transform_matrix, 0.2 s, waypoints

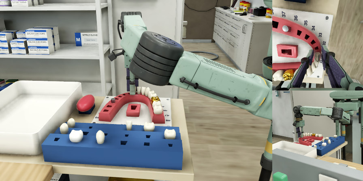R 563 -361 50, 0 0 -100, -16 -99 0, 24. Base. Camera 684 502 402, -14 -91 -38, -99 16 -1
matrix: 0.987 -0.160 0.000 0.563 -0.160 -0.987 -0.003 -0.361 0.001 0.003 -1.000 0.050; gripper: 0.024
base: 0.000 0.000 0.000

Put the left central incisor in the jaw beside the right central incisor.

matrix: 0.987 -0.160 -0.001 0.562 -0.160 -0.987 -0.004 -0.361 0.000 0.004 -1.000 0.050; gripper: 0.030
